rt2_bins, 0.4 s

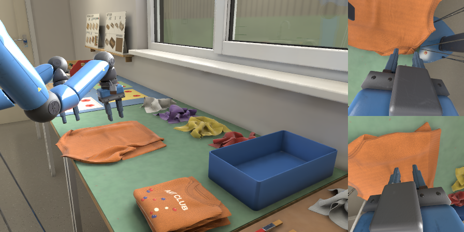R 516 62 852, 13 0 -99, 99 0 13, 35. L 357 139 846, 3 -43 -90, -100 0 -4, 40. Base. Camera 140 -965 1209, 51 80 -32, 84 -54 0

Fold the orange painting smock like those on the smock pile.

0 160 161 121 127 140 128 159 138 125 123 116 133 128 146 128 128 128
